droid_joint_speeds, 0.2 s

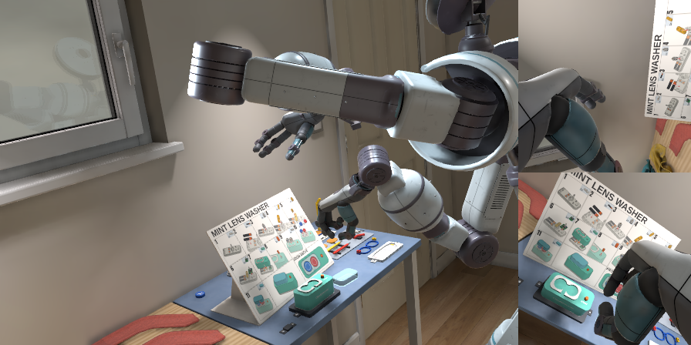R joints 28 0 -56 132 -23 -115 43, 417 132 197, 4 1 -100, 100 0 4, 2, tips 24 42 133, 27 75 135, 9 54 93. L joints 130 44 -107 143 50 -115 54, 525 225 469, 20 80 -57, -97 25 1, 119, tips 22 14 152, 34 -129 154, 9 -130 154. Torso joints 533. Base. Camera -348 1169 740, 69 -68 -24, -72 -68 -14

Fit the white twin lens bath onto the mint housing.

[0.01, -0.02, 0.00, -0.05, 0.00, 0.01, 0.00, 0.98, 0.000, 0.000, 0.000, 0.000, 0.000, 0.000, 0.000, 0.000, 0.000, 0.00, 0.05, -0.02, -0.01, -0.04, 0.05, -0.04, 0.00, 0.000, 0.000, 0.000, 0.000, 0.000, 0.000, 0.000, 0.000, 0.000, 0.000, 0.020, 0.029, -0.05]
